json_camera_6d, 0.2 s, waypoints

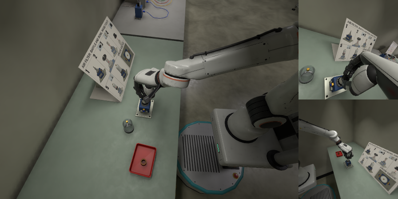R -21 -18 709, -2 53 85, -66 -64 39, 18, tips 21 46 176, 34 84 177, 9 86 178, -14 61 80, -31 60 72. Base. Camera 722, 1 -53 -85
{"arm": {"position": [-0.021, -0.018, 0.709], "rotation": [-0.754, 0.548, -0.363, -0.657, -0.645, 0.391], "gripper": 0.018, "thumb": [0.021, 0.046, 0.176], "index": [0.034, 0.084, 0.177], "middle": [0.009, 0.086, 0.178], "ring": [-0.014, 0.061, 0.080], "little": [-0.031, 0.060, 0.072]}, "base": [0.000, 0.000, 0.000]}

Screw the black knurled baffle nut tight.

{"arm": {"position": [-0.022, -0.018, 0.710], "rotation": [-0.954, 0.253, -0.159, -0.299, -0.809, 0.506], "gripper": 0.003, "thumb": [0.023, 0.069, 0.169], "index": [0.032, 0.074, 0.174], "middle": [0.008, 0.075, 0.173], "ring": [-0.015, 0.061, 0.080], "little": [-0.030, 0.059, 0.073]}, "base": [0.000, 0.000, 0.000]}
